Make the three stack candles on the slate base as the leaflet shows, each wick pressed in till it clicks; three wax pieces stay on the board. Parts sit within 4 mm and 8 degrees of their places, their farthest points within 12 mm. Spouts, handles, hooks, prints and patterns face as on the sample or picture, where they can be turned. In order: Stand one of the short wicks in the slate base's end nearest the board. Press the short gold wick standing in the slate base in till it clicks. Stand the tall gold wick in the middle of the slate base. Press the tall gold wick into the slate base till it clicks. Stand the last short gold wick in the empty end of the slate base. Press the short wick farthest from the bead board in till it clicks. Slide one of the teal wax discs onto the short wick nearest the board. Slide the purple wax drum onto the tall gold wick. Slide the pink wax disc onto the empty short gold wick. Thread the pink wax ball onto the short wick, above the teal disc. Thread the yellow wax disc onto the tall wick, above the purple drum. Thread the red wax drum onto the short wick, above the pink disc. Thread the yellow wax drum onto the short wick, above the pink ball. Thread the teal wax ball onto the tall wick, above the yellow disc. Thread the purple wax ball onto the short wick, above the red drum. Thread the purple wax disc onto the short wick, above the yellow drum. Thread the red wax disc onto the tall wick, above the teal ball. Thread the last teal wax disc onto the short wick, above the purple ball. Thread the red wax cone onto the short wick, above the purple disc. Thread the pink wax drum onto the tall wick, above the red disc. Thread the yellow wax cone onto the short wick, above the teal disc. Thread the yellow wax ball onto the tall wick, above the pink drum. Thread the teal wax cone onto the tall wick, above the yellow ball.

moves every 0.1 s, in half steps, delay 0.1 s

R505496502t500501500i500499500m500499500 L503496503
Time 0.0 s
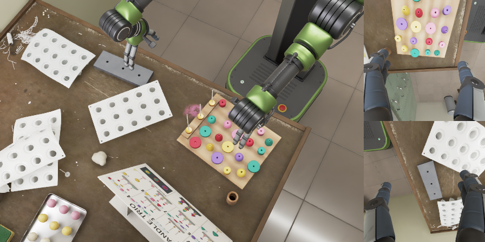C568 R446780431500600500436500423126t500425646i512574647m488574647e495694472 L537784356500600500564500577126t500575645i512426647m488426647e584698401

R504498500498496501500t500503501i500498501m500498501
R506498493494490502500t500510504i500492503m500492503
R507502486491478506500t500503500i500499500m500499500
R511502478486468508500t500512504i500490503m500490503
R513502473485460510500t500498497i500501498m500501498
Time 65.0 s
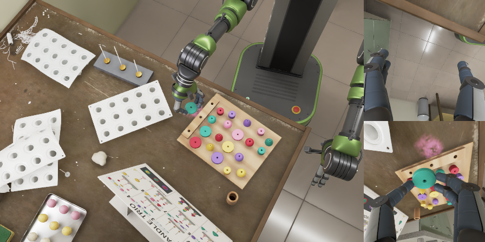C568 R483809392517597483584495554038t500472645i512529647m488525646e539765480 L599817333500600500529500596126t500575645i512426647m488426647e625731392

R398466599501532502500
R398466599503532501500
R398466599501532502500
R395466598501530502500
R395466598501530502500
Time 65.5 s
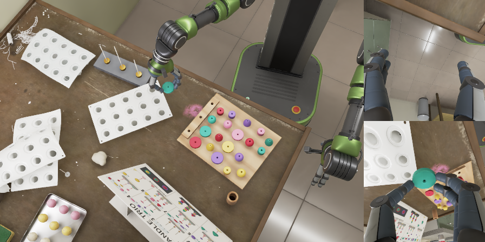C568 R464803409513597480593495536038t500472645i512529647m488525646e537766483 L599817333500600500529500596126t500575645i512426647m488426647e625731392

R396466600502530499500
R398468599502532499500
R399470598500532500500
R405476592501530502500
R421486577501526502500
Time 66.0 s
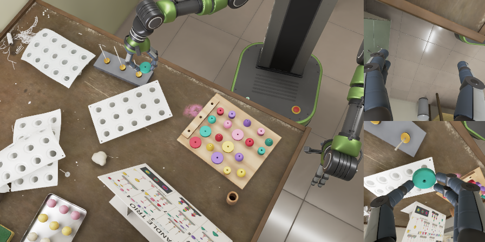C568 R441797429508597478599495514038t500472645i512529647m488525646e528764483 L599817333500600500529500596126t500575645i512426647m488426647e625731392

R442498560501520502500
R465502538
R484502519501508502500
hold
hold
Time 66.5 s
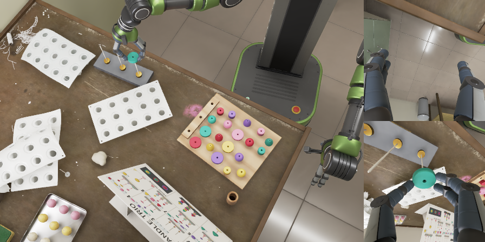C568 R433797437506597477600495505038t500472645i512529647m488525646e525763483 L599817333500600500529500596126t500575645i512426647m488426647e625731392

hold
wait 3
R504498500
hold
hold
hold
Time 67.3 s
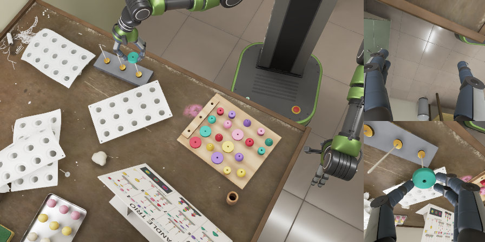C568 R433797437505597478600496504038t500472645i512529647m488525646e525764483 L599817333500600500529500596126t500575645i512426647m488426647e625731392

hold
R501506504499500498500
R500516504500500496500
R500522504
R500528504
R501538504
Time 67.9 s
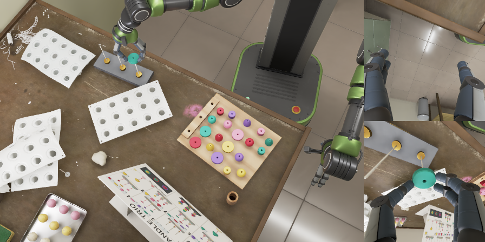C568 R433800437507597478600493504038t500472645i512529647m488525646e524763483 L599817333500600500529500596126t500575645i512426647m488426647e625731392

R503552503498500501500
R503574503494500500500
R503592503489500500500
R501602504485500500500
R502602506483500500500
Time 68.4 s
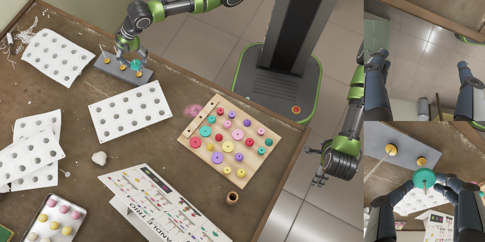C568 R433815437508596474600493505038t500472645i512529647m488525646e527764484 L599817333500600500529500596126t500575645i512426647m488426647e625731392

R502584506
R504562505492500501500t500502500i500496499
R503534503t500501500i500499500
Rt500499500i500501500m500501500
R503504501t500498500i500503500m500503500
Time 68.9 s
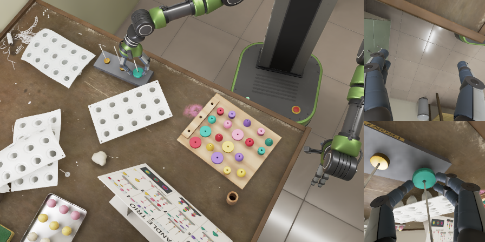C568 R433828438508594468600493505039t500471645i512529647m488525646e527764485 L599817333500600500529500596126t500575645i512426647m488426647e625731392

Rt500497500i500504500m500504500
Rt500496500i500504500m500505500
Ri500502500m500506500
hold
hold
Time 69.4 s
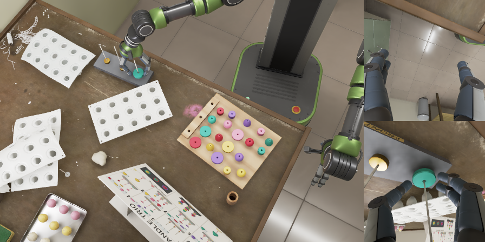C568 R433828438508594468600493505049t500467645i512533647m488532646e527764485 L599817333500600500529500596126t500575645i512426647m488426647e625731392

hold
R504480499498500501500
R507462491498498501500t500501500i500499500m500499500
R528446467496494500500
R550440443496490500500t500503500i500496500m500497500
R579442428496486500500i500497500m500498500
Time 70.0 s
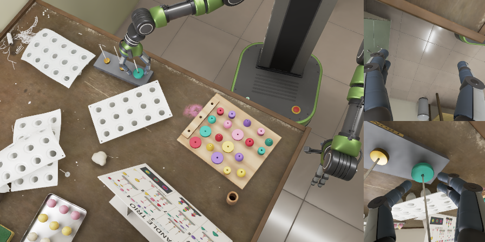C568 R435822435508594467600494507048t500467645i512532647m488532646e529765485 L599817333500600500529500596126t500575645i512426647m488426647e625731392

R599446426498484501500t500503500i500497500m500497500
R615454432501484502500m500499500
R621462441501484502500t500503500i500497500m500497500
R626474443501484502500t500504500i500495500m500495500
R630486443499484503500t500505500i500495500
